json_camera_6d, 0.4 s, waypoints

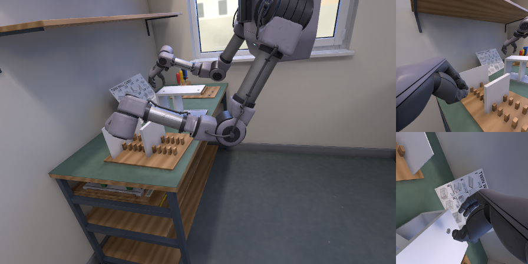R -254 -305 1406, 16 60 78, -98 18 6, 43, tips 15 17 124, 23 76 126, 5 75 126, -13 76 122, -34 76 110. L -275 -16 861, 11 34 93, 80 53 -29, 0, tips 14 -38 123, 20 -48 125, 5 -50 124, -11 -51 122, -37 -88 109. Base. Camera 1417, -11 -88 -47
{"right": {"position": [-0.254, -0.305, 1.406], "rotation": [0.105, 0.776, -0.622, -0.981, 0.183, 0.062], "gripper": 0.043, "thumb": [0.015, 0.017, 0.124], "index": [0.023, 0.076, 0.126], "middle": [0.005, 0.075, 0.126], "ring": [-0.013, 0.076, 0.122], "little": [-0.034, 0.076, 0.110]}, "left": {"position": [-0.275, -0.016, 0.861], "rotation": [0.595, -0.775, 0.213, 0.796, 0.530, -0.291], "gripper": 0.000, "thumb": [0.014, -0.038, 0.123], "index": [0.020, -0.048, 0.125], "middle": [0.005, -0.050, 0.124], "ring": [-0.011, -0.051, 0.122], "little": [-0.037, -0.088, 0.109]}, "base": [0.000, 0.000, 0.000]}

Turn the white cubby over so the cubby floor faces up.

{"right": {"position": [-0.219, -0.254, 1.356], "rotation": [0.142, 0.960, -0.242, -0.966, 0.189, 0.180], "gripper": 0.040, "thumb": [0.015, 0.019, 0.124], "index": [0.023, 0.074, 0.126], "middle": [0.005, 0.074, 0.126], "ring": [-0.014, 0.074, 0.122], "little": [-0.034, 0.075, 0.110]}, "left": {"position": [-0.275, -0.016, 0.861], "rotation": [0.594, -0.775, 0.214, 0.796, 0.530, -0.291], "gripper": 0.000, "thumb": [0.015, -0.042, 0.122], "index": [0.020, -0.051, 0.125], "middle": [0.005, -0.049, 0.125], "ring": [-0.012, -0.051, 0.122], "little": [-0.037, -0.088, 0.109]}, "base": [0.000, 0.000, 0.000]}
